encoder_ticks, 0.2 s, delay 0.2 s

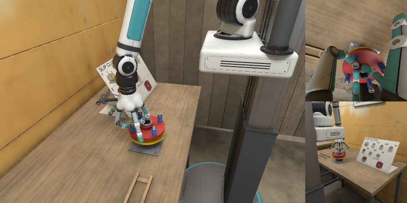R joints -41 44 115 1 21 165, 399 301 119, 0 0 -100, -56 -83 0, 27, tips 0 -21 133, 112 -36 130, 13 17 132, -13 18 133, -112 -37 130. Torso joints 893. Base. Camera 115 863 591, 28 -81 -51, -95 -30 -4
1577,2549,3361,2056,2282,3924,27,0,-21,133,112,-36,130,13,17,132,-13,18,133,-112,-37,130,893,0,0,2048

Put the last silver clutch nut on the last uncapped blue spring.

1606,2483,3392,2054,2319,3837,27,0,-21,133,113,-37,130,13,18,132,-14,18,132,-112,-37,129,893,0,0,2048
